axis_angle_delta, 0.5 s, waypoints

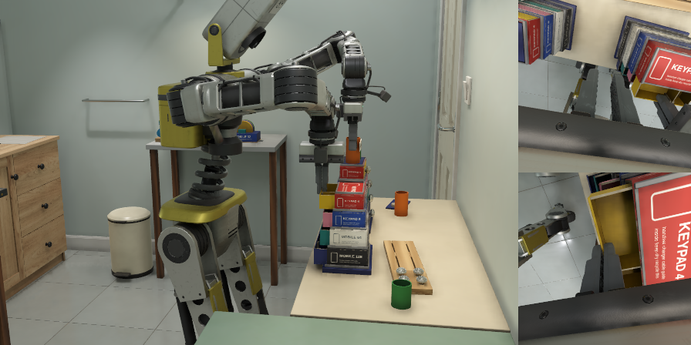R 310 -14 190, 0 1 -100, 98 19 0, 1. L 353 136 279, 0 0 -100, 19 -98 0, 17. Base. Camera 733 -1475 577, -37 90 -22, 93 37 -2

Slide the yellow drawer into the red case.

right position: 1.3 0.3 0.0; rotation: -0.15 -0.84 0.53 0.1; gripper: 0.0
left position: 0.0 0.0 0.0
base: 0.0 0.0 0.0
